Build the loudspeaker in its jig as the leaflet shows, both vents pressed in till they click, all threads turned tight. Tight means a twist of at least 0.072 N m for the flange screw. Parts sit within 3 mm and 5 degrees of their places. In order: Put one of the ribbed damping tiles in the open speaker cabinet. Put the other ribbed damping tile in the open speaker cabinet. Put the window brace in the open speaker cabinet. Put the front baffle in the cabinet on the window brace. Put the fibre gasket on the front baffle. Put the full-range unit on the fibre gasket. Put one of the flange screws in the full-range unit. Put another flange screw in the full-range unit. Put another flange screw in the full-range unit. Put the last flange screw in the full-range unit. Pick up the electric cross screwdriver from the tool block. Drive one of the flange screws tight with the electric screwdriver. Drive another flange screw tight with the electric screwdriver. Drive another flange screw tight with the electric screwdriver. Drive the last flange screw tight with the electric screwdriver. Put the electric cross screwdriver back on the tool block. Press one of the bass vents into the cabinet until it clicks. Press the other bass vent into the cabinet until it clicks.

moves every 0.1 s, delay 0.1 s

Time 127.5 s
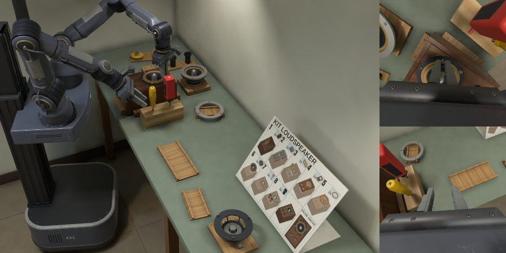C540 R457777622568573508512500401036e363684591 L473790693500600500443500418008e418719747

hold
hold
hold
L499499501
hold
L498499501
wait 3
L500503500
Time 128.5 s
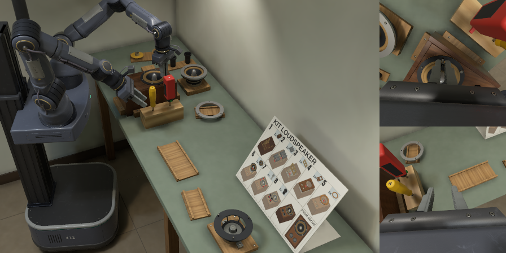C540 R457777622568573508512500401036e363684591 L473790693500600500443500418008e418719748

L500507500
L499509501501500499500
L499510501
L499509500
L499509500
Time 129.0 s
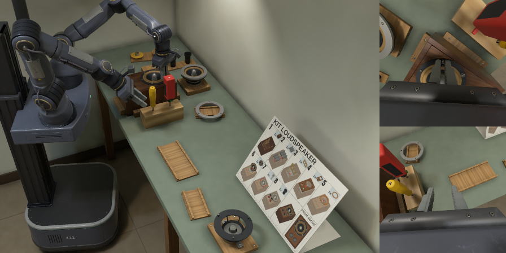C540 R457777622568573508512500401036e363684591 L473794693501600501443501418008e419721748

hold
hold
hold
L499499501500500500512
hold
hold
